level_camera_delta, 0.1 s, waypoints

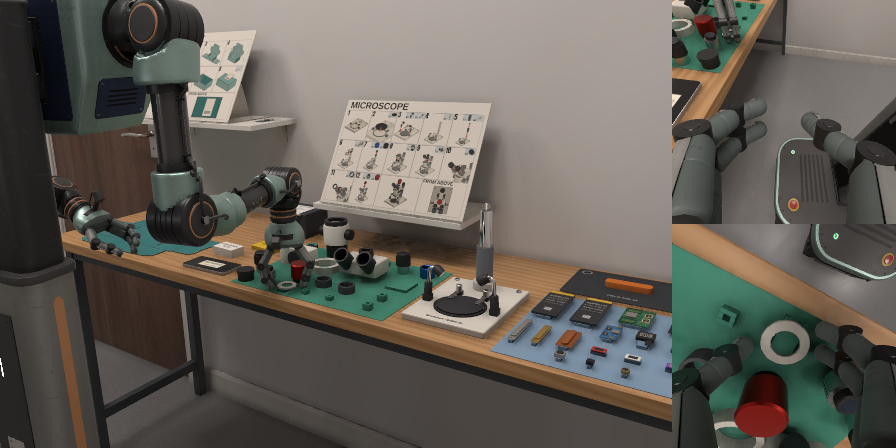R -128 515 1358, 0 100 0, -99 0 11, 55, tips 0 -37 146, 12 35 147, -12 35 147. L -500 430 1389, 77 47 -43, -48 0 -88, 30, tips 0 24 145, 12 -23 146, -12 -23 146. Base. Camera 532, -1 27 96, 100 3 0

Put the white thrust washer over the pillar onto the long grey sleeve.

R500500500501500500490t500505500i500495500m500495500 L500500500500500500499t500500500i500500500m500500500 B500500500
